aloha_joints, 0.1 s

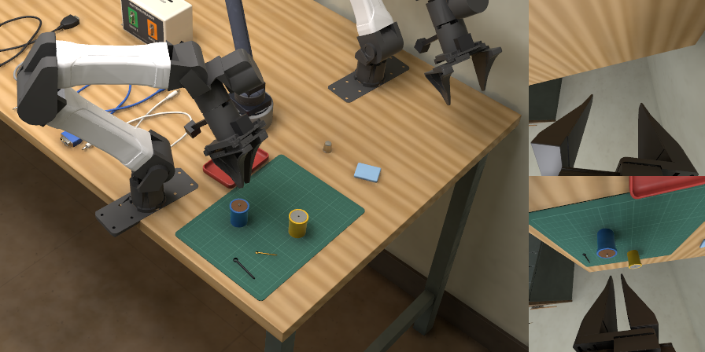R joints 61 -45 143 53 124 42, 201 -187 99, 68 9 -73, -16 99 -3, 14. L joints 0 -40 140 36 86 -21, 303 303 122, 70 -7 -71, 31 93 21, 75. Camera 1034 -907 1256, -51 47 -72, 65 76 5
[0.009, -0.700, 2.436, 0.631, 1.508, -0.368, 1.00, 1.071, -0.792, 2.494, 0.934, 2.161, 0.741, 0.19]

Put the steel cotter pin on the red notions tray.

[0.009, -0.700, 2.436, 0.631, 1.508, -0.368, 1.00, 1.060, -0.794, 2.504, 0.925, 2.157, 0.729, 0.19]
